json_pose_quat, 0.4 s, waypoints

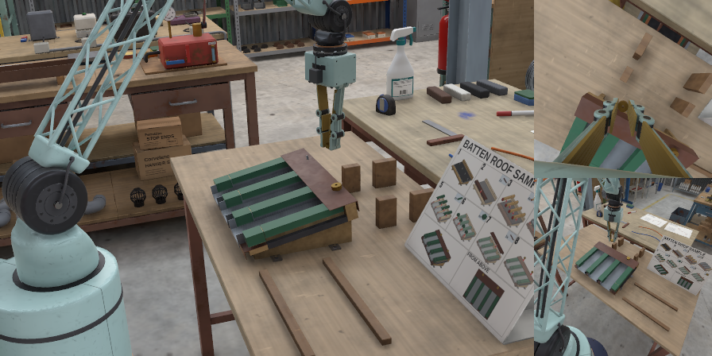R 747 -336 172, -2 1 -100, -41 -91 0, 23. Base. Camera -902 -1069 816, 80 46 -38, 47 -88 -6
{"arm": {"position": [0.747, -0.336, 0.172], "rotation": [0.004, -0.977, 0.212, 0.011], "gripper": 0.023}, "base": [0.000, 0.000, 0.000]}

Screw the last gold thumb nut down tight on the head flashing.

{"arm": {"position": [0.744, -0.331, 0.176], "rotation": [0.004, -0.996, 0.082, 0.019], "gripper": 0.014}}
